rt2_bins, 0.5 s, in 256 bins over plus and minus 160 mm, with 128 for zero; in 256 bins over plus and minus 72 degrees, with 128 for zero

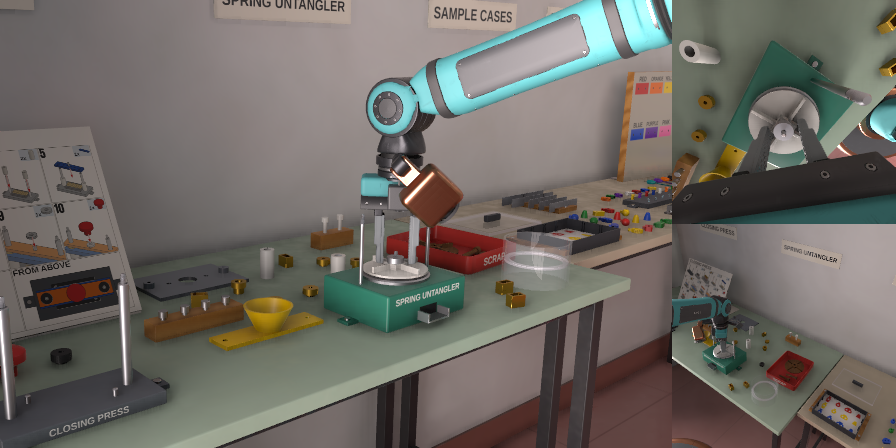R 544 129 88, 0 0 -100, -73 -68 0, 38. Camera -207 982 396, 70 -68 -23, -69 -72 2

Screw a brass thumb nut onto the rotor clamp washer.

0 159 141 159 127 128 123 168
